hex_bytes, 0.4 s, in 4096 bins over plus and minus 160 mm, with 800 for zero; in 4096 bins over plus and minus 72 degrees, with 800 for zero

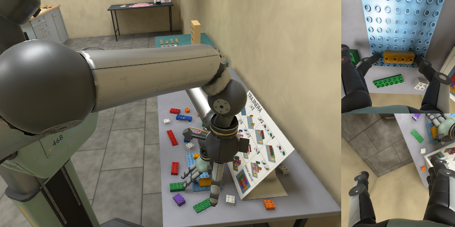R 99 464 381, 0 100 0, 32 0 95, 126, tips 0 -75 145, 23 74 147, 0 74 147, -23 74 147. L 108 780 616, 1 100 1, 100 -1 7, 79, tips 0 48 145, 23 -97 134, 0 -49 146, -23 -96 134. Base. Camera 1558, -3 57 82, 100 6 0

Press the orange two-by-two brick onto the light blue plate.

8008008008008008000008008008008008008008008008008008008007FF80163F8038007F26558008008008007EB7ED8008288028007BA7CA800800800
